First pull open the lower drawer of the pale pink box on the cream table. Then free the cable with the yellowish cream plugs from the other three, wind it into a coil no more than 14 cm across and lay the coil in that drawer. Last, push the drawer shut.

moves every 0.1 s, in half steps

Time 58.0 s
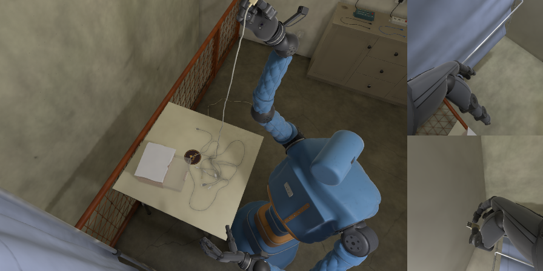C559 R530582389472426439416488553002t517532608i525557610m506545563r486543556e563699397 L517772297452495588584527547096t517513622i529394623m506393625r482393621e623826252

R503456499e503460495 L502456501e500454500
R502456501e504458495 L502456501e500454500
R504458502e500462496 L502458501e500456500
R504458500e500462496 L502458501e500456500
R504456500e503460495 L504454502e500456500
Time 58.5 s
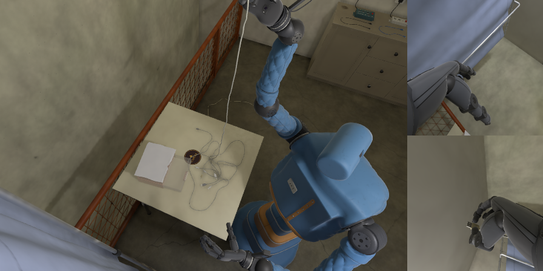C559 R529572389472426439416488553002t517532608i525557610m506545563r486543556e564688396 L517762297452495588584527547096t517513622i529394623m506393625r482393621e624814252

R503456499e502460496 L504456502e500456500
R504456500e502458496 L504456500e500456500
R504458500e500460496 L503458499e500456500
R504456500e503458495 L502454501e497456501
R502456501e502460496 L502456501e498456499
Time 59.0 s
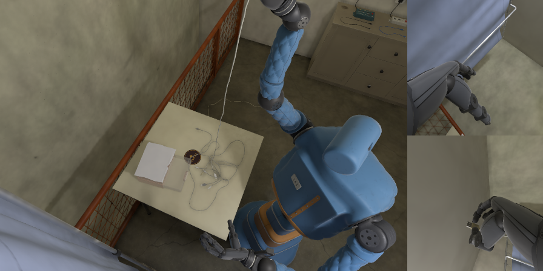C559 R529559389472426439416489553002t517532608i525557610m506545563r486543556e564676395 L517749297452495588584527547096t517513622i529394623m506393625r482393621e624803253

R504454502e504458497 L502454501e498456499
R504456502e502460496 L504456502e500458500
R506458501e500462496 L504458502e500458500
R504458500e500460496 L503458499e500458500
R504454500e504458497 L503456499e497458501
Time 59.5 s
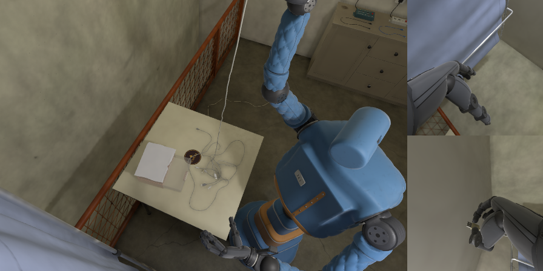C559 R529548389472426439416489553002t517532608i525557610m506545563r486543556e565665394 L517738297452495588584527547096t517513622i529394623m506393625r482393621e624791253

R504456500e502460496 L504456502e500458500
R504458500e500462496 L504456502e500458500
R504458500e500460496 L503456499e498458499
R504458502e500460496 L503458499e500458500
R504456502e502460496 L504456502e499458502
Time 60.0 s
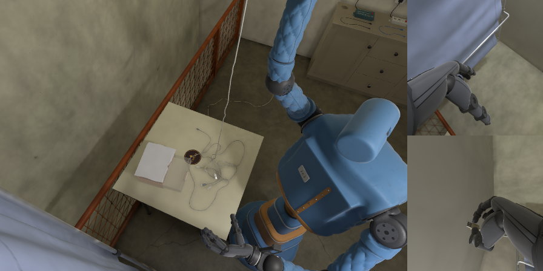C559 R529537389472426439416489553002t517532608i525557610m506545563r486543556e566654393 L517727297452495588584527547096t517513622i529394623m506393625r482393621e624780253

R504456500e501458498 L504456502e497458501
R506456501e502460496 L504456502e498458499
R505458503e502460496 L503456499e498458499
R504458502e500462496 L503458499e497460501
R504458500e500460496 L504458502e499460502
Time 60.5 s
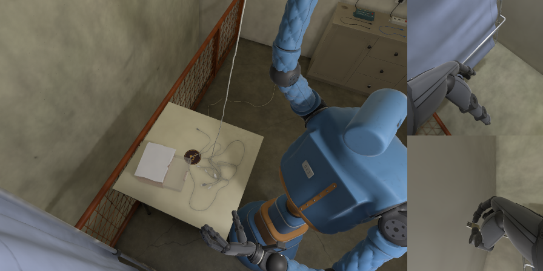C559 R529526389472426439416488553002t517532608i525557610m506545563r486543556e566642393 L517716297452495588584527547096t517513622i529394623m506393625r482393621e624769254

R504460500e497464492 L504460502e500458500
R504466500e490468488 L504466502e504458497
R504474500e490476488 L503474499e504466497
R503484499e495486491 L503482499e500480500
R504490502e502492496 L504490502e497492501
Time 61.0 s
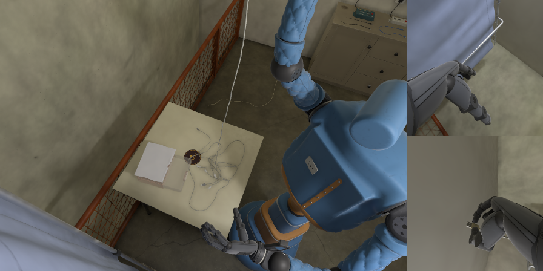C559 R529519389472426439416489553002t517532608i525557609m506545563r486543556e565635390 L517709297452495588584527547096t517513622i529394623m506393625r482393621e625760254

L504494502
hold
hold
hold
hold
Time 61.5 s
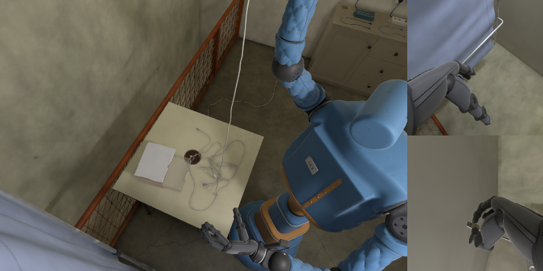C559 R529519389472426439416489553002t517532608i525557609m506545563r486543556e565634390 L517709297452495588584527547096t517513622i529394623m506393625r482393621e625760254

hold
R504498500
hold
hold
hold
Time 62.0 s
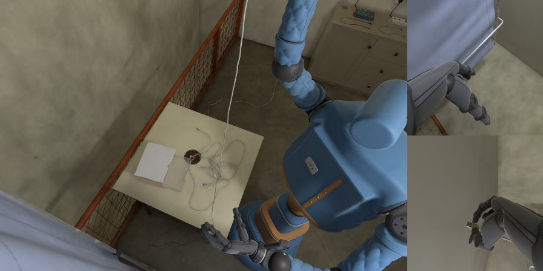C559 R529519389472426439416489553002t517532608i525557609m506545563r486543556e565634390 L517709297452495588584527547096t517513622i529394623m506393625r482393621e625760254

hold
hold
hold
hold
hold
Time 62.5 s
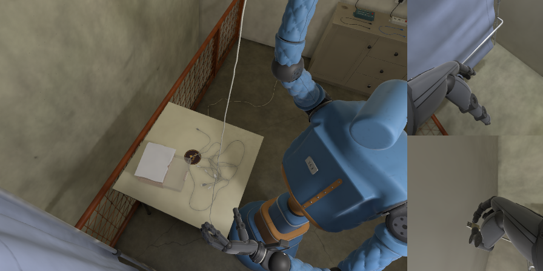C559 R529519389472426439416489553002t517532608i525557609m506545563r486543556e565634390 L517709297452495588584527547096t517513622i529394623m506393625r482393621e625760254

hold
hold
hold
hold
hold
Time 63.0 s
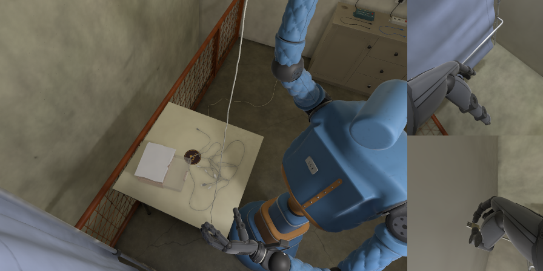C559 R529519389472426439416489553002t517532608i525557609m506545563r486543556e565634390 L517709297452495588584527547096t517513622i529394624m506393625r482393621e625760254

hold
hold
hold
hold
hold
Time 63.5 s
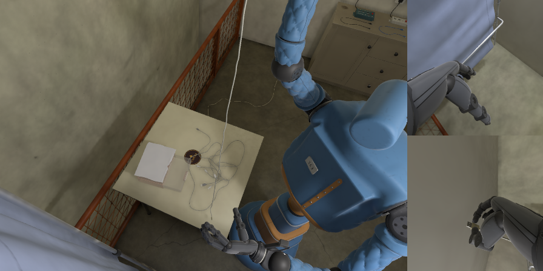C559 R529519389472426439416489553002t517532608i525557609m506545563r486543556e565634390 L517709297452495588584527547096t517513622i529394623m506393625r482393621e625760254

hold
hold
hold
hold
hold
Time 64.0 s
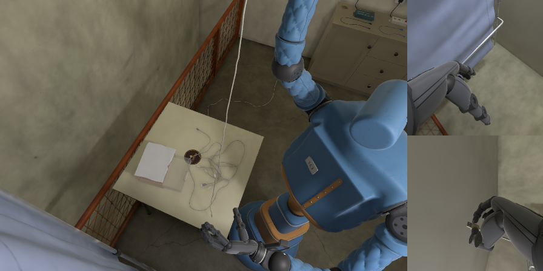C559 R529519389472426439416489553002t517532608i525557609m506545563r486543556e565634390 L517709297452495588584527547096t517513622i529394623m506393625r482393621e625760254

hold
hold
Rt503510496
hold
hold
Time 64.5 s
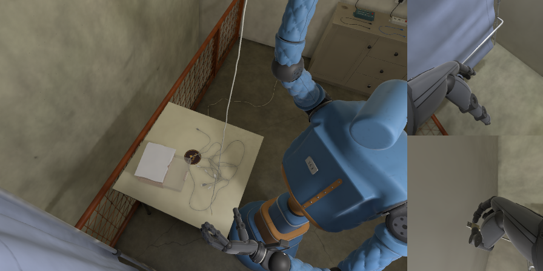C559 R529519389472426439416489553002t517532608i525557609m506545563r486543556e565634390 L517709297452495588584527547096t517513622i529394623m506393625r482393621e625760254

hold
hold
hold
hold
hold
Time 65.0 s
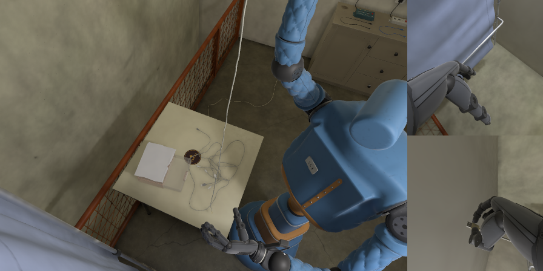C559 R529519389472426439416489553002t517531608i525557609m506545563r486543556e565634390 L517709297452495588584527547096t517513622i529394623m506393625r482393621e625760254

hold
hold
hold
hold
hold
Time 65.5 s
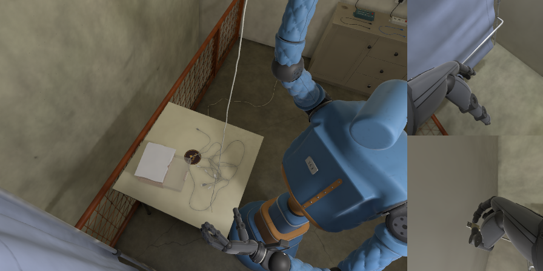C559 R529519389472426439416489553002t517531608i525557609m506545563r486543556e565634390 L517709297452495588584527547096t517513622i529394623m506393625r482393621e625760254

hold
hold
hold
hold
hold
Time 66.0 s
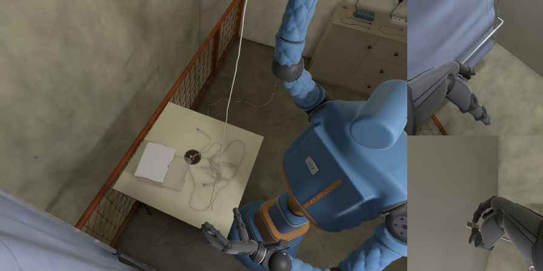C559 R529519389472426439416489553002t517531608i525557609m506545563r486543556e565634390 L517709297452495588584527547096t517513622i529394623m506393625r482393621e625760254

hold
hold
hold
hold
hold
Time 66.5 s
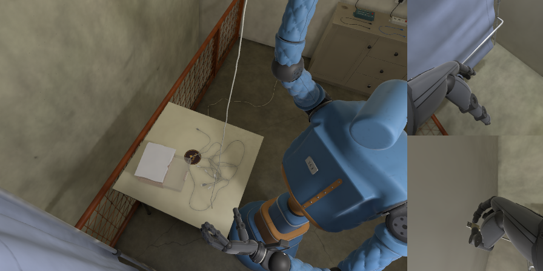C559 R529519389472426439416489553002t517531608i525557609m506545563r486543556e565634390 L517709297452495588584527547096t517513622i529394624m506393625r482393621e625760254

hold
hold
hold
hold
hold
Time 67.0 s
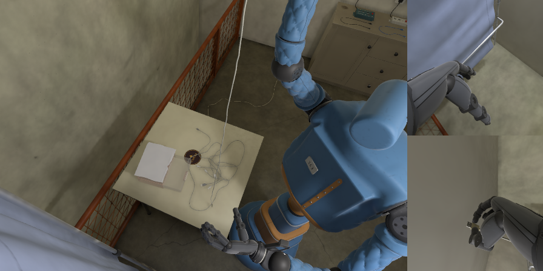C559 R529519389472426439416489553002t517531608i525557609m506545563r486543556e565634390 L517709297452495588584527547096t517513622i529394624m506393625r482393621e625760254

hold
Lm500505500r500501500
Lm500529496r502518501
Lm500553478r504547491
Li500501500m500551461r505561462
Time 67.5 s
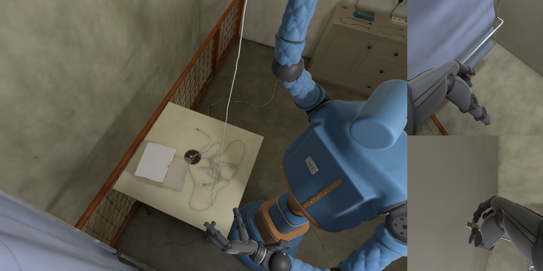C559 R529519389472426439416489553002t517531608i525557609m506545563r486543556e565634390 L517709297452495588584527547080t517513622i529394624m506437611r485430617e625760254

Lm500530457r503543447
hold
Lr500502483
Lm500501497r500500495
hold
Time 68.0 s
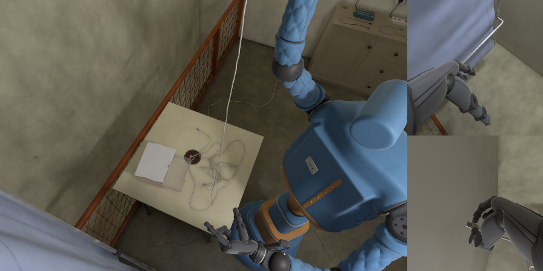C559 R529519389472426439416489553002t517531608i525557609m506545563r486543556e565634390 L517709297452495588584527547071t517513622i529395624m506456575r487460568e625760254

R504500502 Lt500497501i499508502
R496516498504496497500e481516502 Lt500492502i499513502
R487538491507494495500e462532506 Lt500488502i499515501
R473564487511492492500e441552516 Lt500489501i499511500
R462586482515488487500e431568531 Lt500489500i499510500
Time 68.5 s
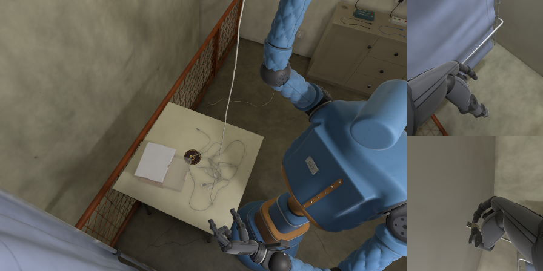C559 R524530386471431434413490548002t517531608i525557609m506545563r486543556e558641392 L517709297452495588584527547049t517500624i527413625m506456575r487460567e625760254

R457598479520486487500e429576550 Lt500491500i499511500
R458604477520484486500e437578552 Lt500490500i499511500
R458606477520484486500e448576534 Lt500490500i499511500
R460606476522484486500 Lt500491500i500506500
R462606473522484486500 Lt500492500i500506500
